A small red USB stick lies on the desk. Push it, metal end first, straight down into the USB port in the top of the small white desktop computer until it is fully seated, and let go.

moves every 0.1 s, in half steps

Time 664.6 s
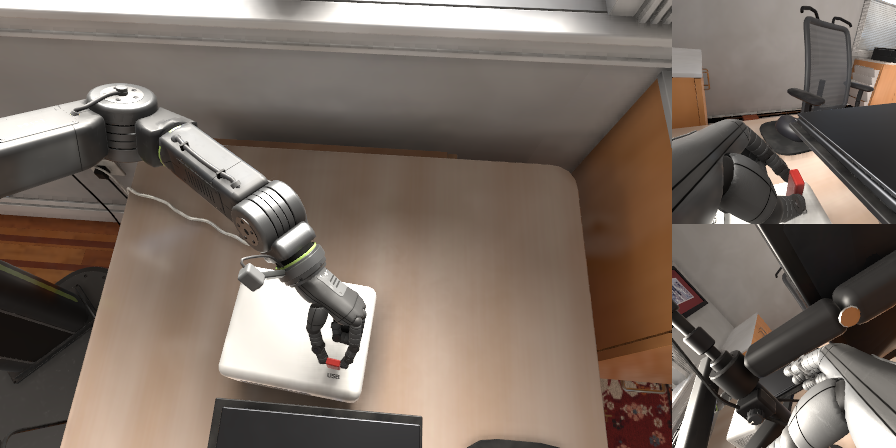C568 R380592194540529587588515454081t513490603i518589604m503590605r489590602l476588586e287629157 L497659268493567426402509518006t513475604i513448606m506463557r492465551l482466546e418647350

L498510501
hold
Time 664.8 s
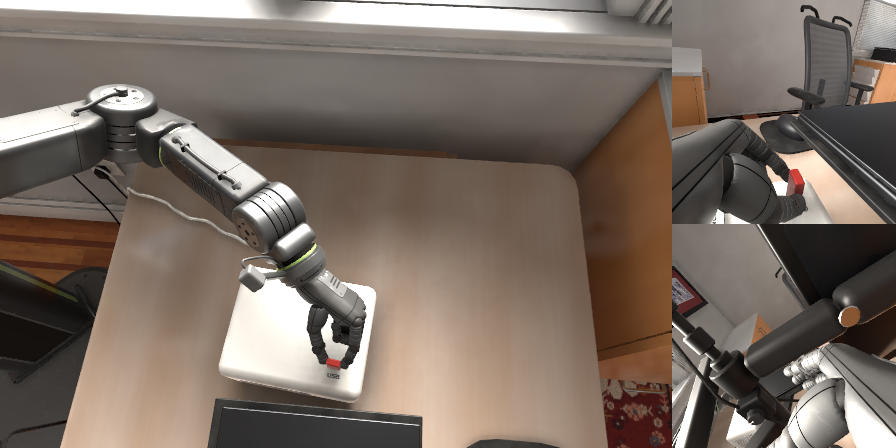C568 R380592195540529587588515454081t513490603i518589604m503590605r489590602l476588586e287629157 L497660268493566426402509518006t513475604i513448606m506463557r492465551l482466546e418648350

hold
Lt500494499i500507498
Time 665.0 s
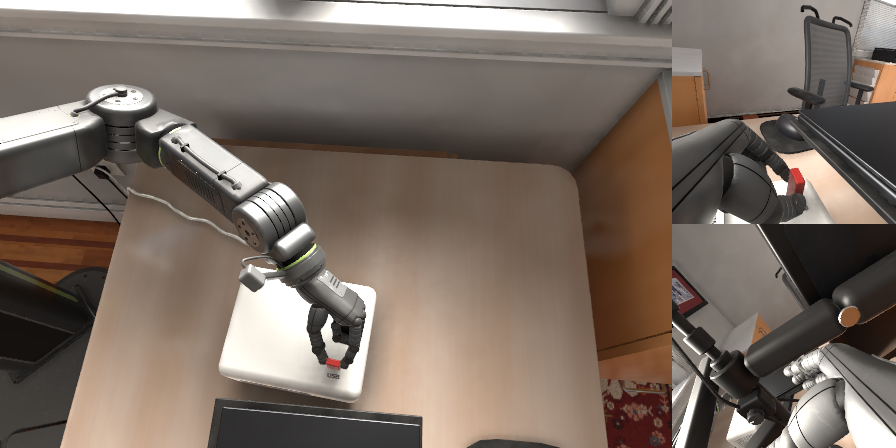C568 R380592194540529587588515454081t513490603i518589604m503590605r489590602l476588586e287629157 L497660268493566426402509518006t514475604i513448606m506463557r492465551l482466546e418648350

Lt500493498i501508497m500500499r500500499l500500499
Lt500492498i501509497m500500498
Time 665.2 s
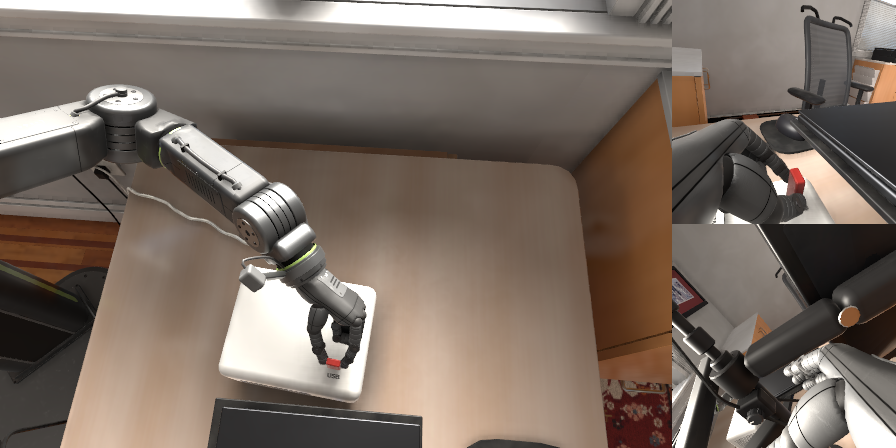C568 R380592194540528587588515454081t513490603i518589604m503590605r489590602l476588586e287629157 L497660268493566426402509518006t514475604i513449605m506463556r492465550l482466545e418648350

Lt500490498i501510497r500500498l500499498
Lt500495499i501505499m500500499r500500499l500500499
L496498500t500501500i500500501m500500501r500500501l500500501
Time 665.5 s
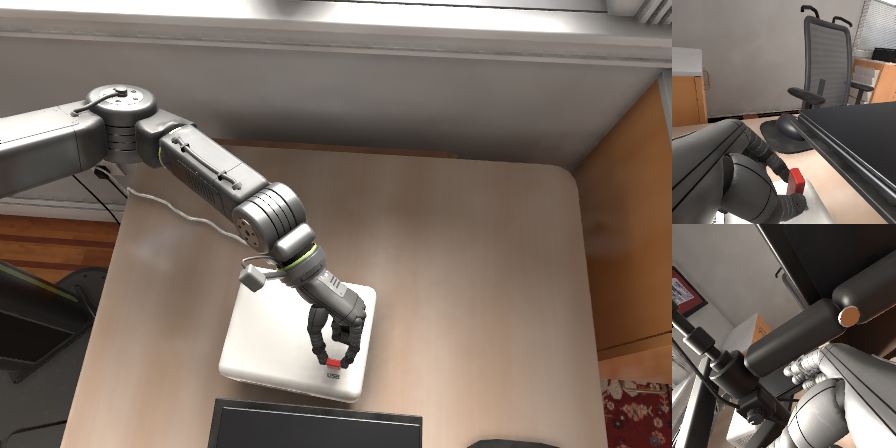C568 R380592194540528587588515454081t513490603i518589604m503590605r489590602l476588586e287629157 L497660268493566426402509518006t514475604i513448606m506463555r492465549l482466544e418648350

Li500499500
Lt500502500i500499500
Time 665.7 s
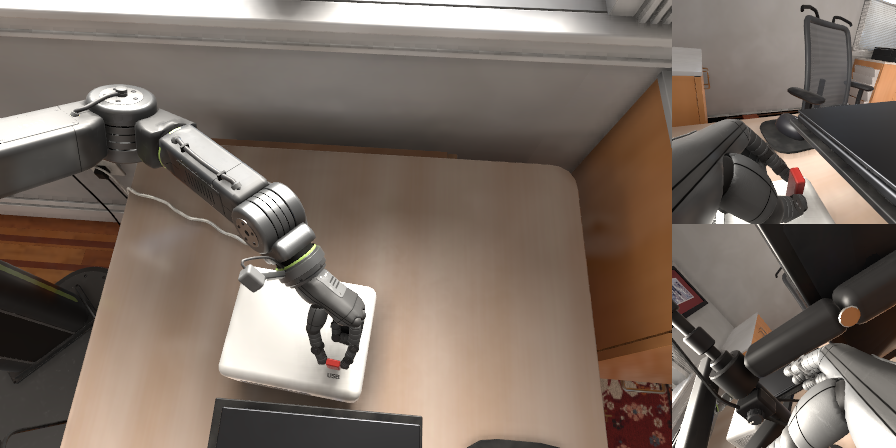C568 R380592194540529587588515454081t513490603i518589604m503590605r489590602l476588586e287629157 L497660268493567426402509518008t514476604i513447606m506463556r492465550l482466545e418648350

L498498501t500502500i500498499m500500501
Lt500503500i500497500
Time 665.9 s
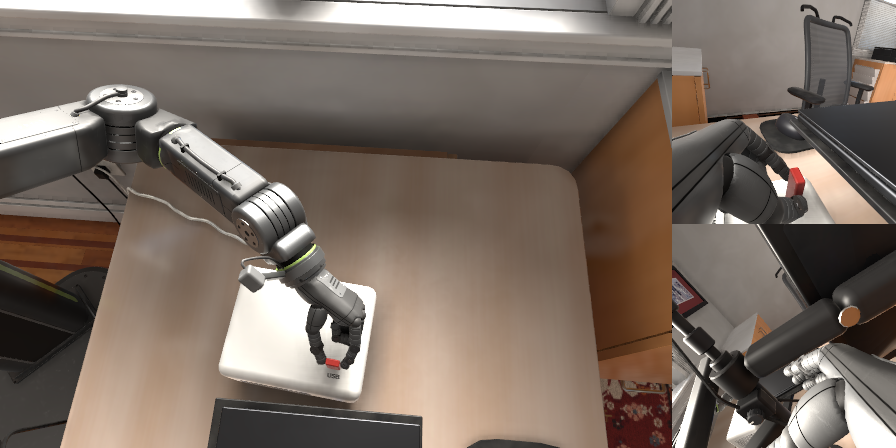C568 R380592194540529587588515454081t513490603i518589604m503590605r489590602l476588586e287629157 L497660268493567426402509518010t514477604i513446606m506463557r492465550l482466546e418648350

Lt500508500i500491499m500500502r500500502l500500501
Lt499513500i499487500m500501503r500501503l501501502
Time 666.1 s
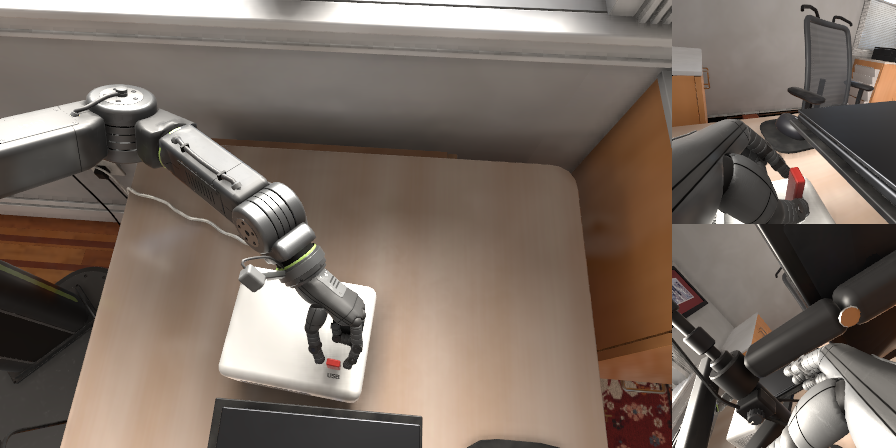C568 R380592195540529587588515454081t513490603i518589604m503590605r489590602l476588586e287629157 L497660268493567426402509518016t513481604i513441606m506463558r492465551l482466546e418648350

L498492505t499510500r500502503l501501503
L500482516i500494500m499500503r500501503
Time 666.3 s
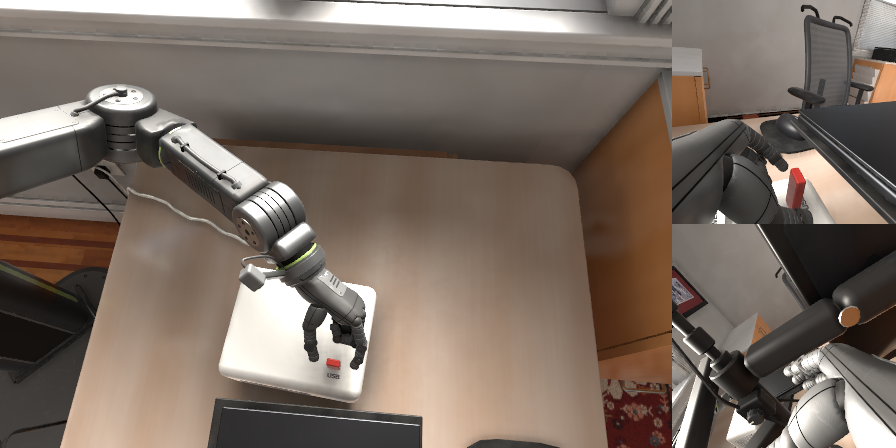C568 R380592194540529587588515454081t513490603i518589604m503590605r489590602l476588586e287629157 L497660268493566426402509518027t513488605i512433606m506464560r492466554l482467548e418648350

L501464530m499499503
L502446545l500500502
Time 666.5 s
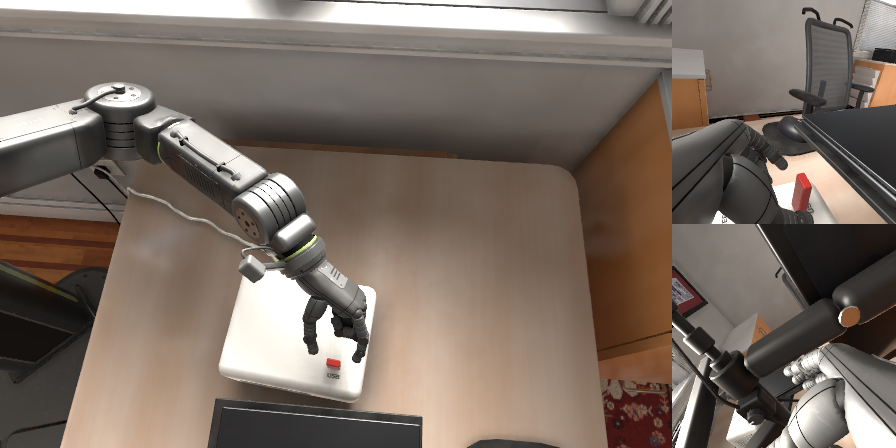C568 R380592194540529587588515454081t513490603i518589604m503590605r489590602l476588586e287629157 L497657271493566426402509518028t512489604i513433606m505463562r492466555l482467549e418647350

L504428560m500500501
L505414573l500500501
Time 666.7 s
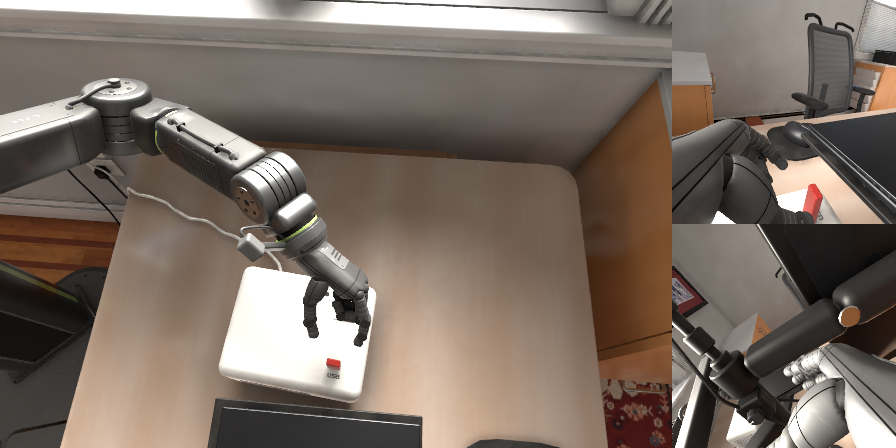C568 R380592195540528587588515454081t513490603i518589604m503590605r489590602l476588586e287629157 L497651276493566426402509517029t512489604i513432606m505463562r492466555l482467550e417646352

L504422564
L501446543
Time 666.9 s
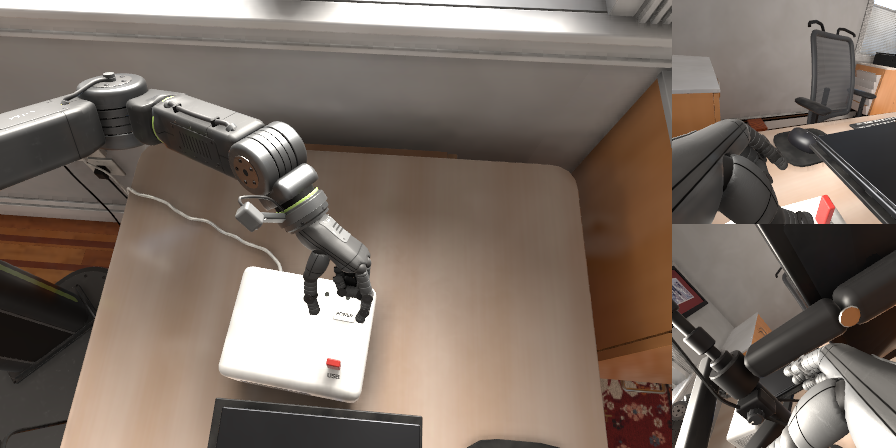C568 R380592195540529587588515454081t513490603i518589604m503590605r489590602l476588586e287629157 L498645281493566426402509517029t512489604i513432606m505464562r492466555l482467550e417645353

hold
hold
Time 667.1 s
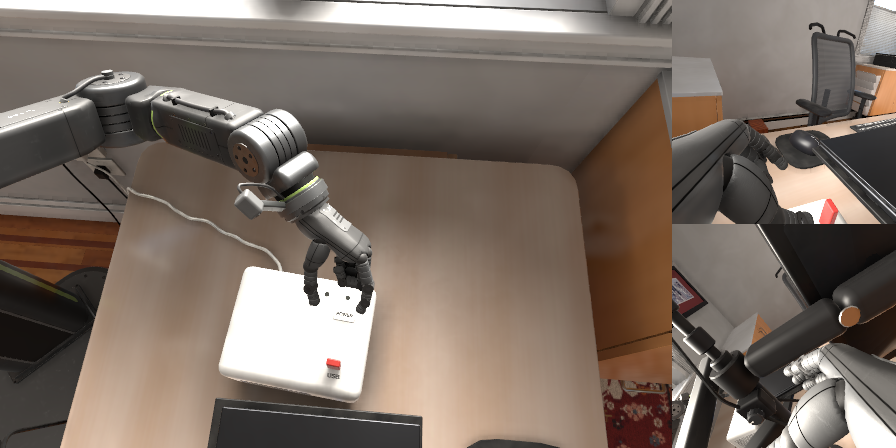C568 R380592195540529587588515454081t513490603i518589604m503590605r489590602l476588586e287629157 L498643283493566426402509518029t512489604i513432606m505464562r492466555l482467550e417644353

hold
hold
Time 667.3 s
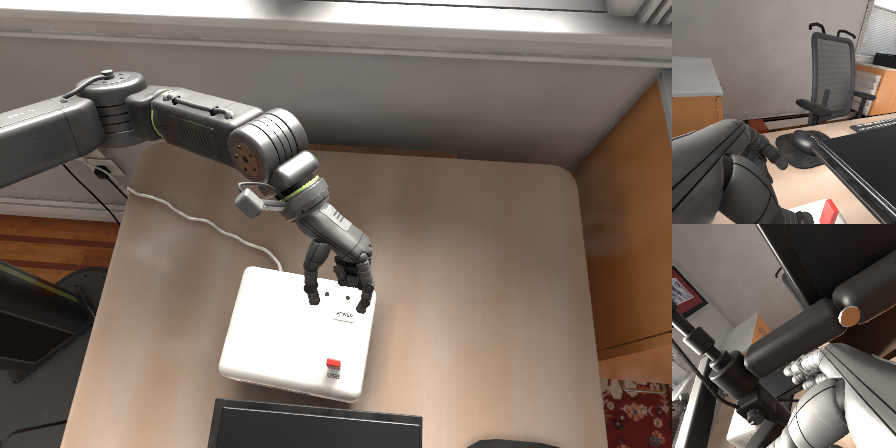C568 R380592194540529587588515454081t513490603i518589604m503590605r489590602l476588586e287629157 L498643283493566426402509518029t512489604i513432606m505464562r492466555l482467550e417644353

hold
hold
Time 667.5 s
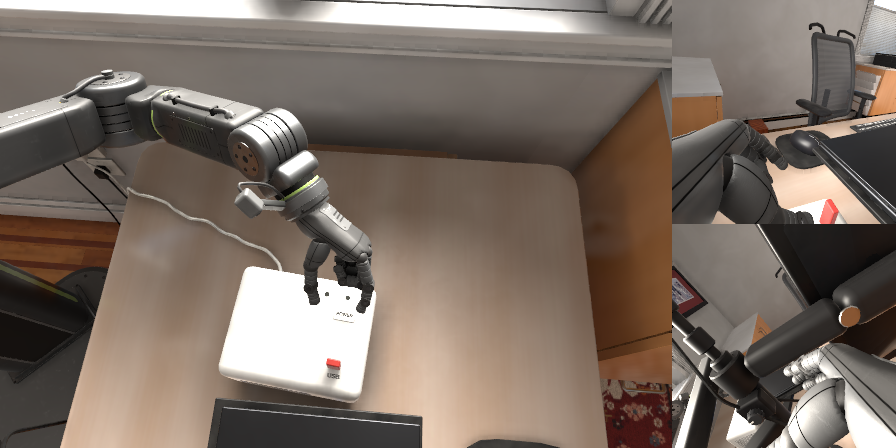C568 R380592195540529587588515454081t513490603i518589604m503590605r489590602l476588586e287629157 L498643283493566426402509518029t512489604i513432606m505464562r492466555l482467550e417644353

hold
hold
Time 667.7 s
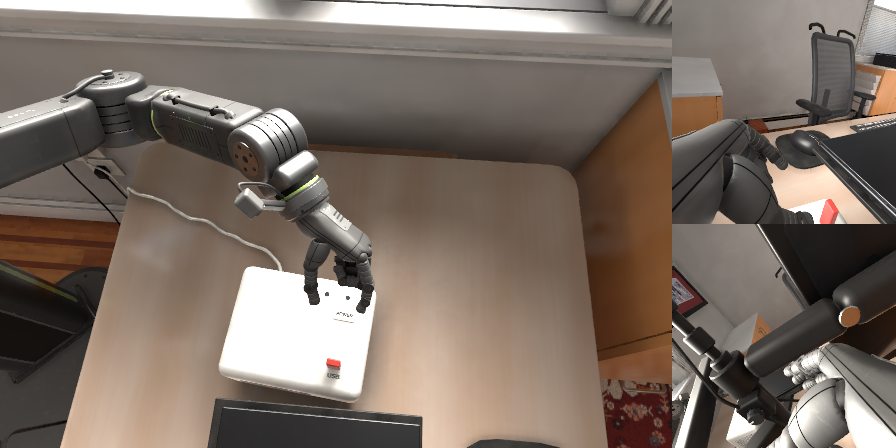C568 R380592195540529587588515454081t513490603i518589604m503590605r489590602l476588586e287629157 L498643283493567426402509518029t512489604i513432606m505464562r492466555l482467550e417644353

hold
hold
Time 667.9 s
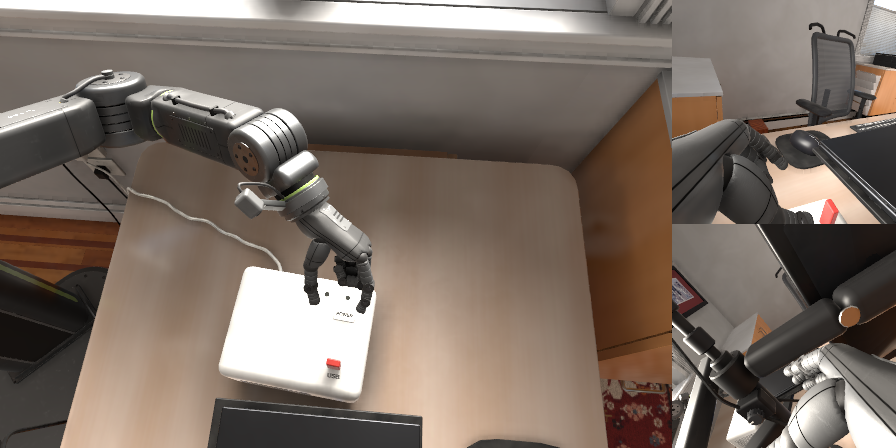C568 R380592195540529587588515454081t513490603i518589604m503590605r489590602l476588586e287629157 L498643283493567426402509518029t512489604i513432606m505464562r492466555l482467550e417644353

done
